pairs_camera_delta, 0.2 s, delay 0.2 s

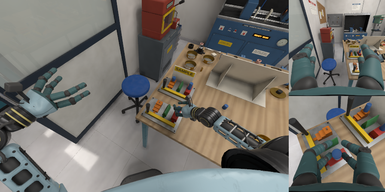R 204 68 726, -35 -11 93, 88 -38 29, 20, tips 19 -18 131, 19 18 131, -19 19 131, -19 -19 131. L -249 -46 402, 48 -67 57, 88 41 -26, 112, tips 19 66 131, 19 -66 131, -19 -66 131, -19 66 131. Base. Camera 749, 0 -59 -81

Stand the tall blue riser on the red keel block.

R: position x=+1 y=+6 z=+9 grip=+1 index index_x=+0 index_y=+0 index_z=+0 middle middle_x=+0 middle_y=-10 middle_z=-3 ring ring_x=+0 ring_y=+10 ring_z=-3 | L: rotation rx=-0.1 ry=+0.0 rz=+0.0 | base forward=+0 left=+0 turn_left=+0.0
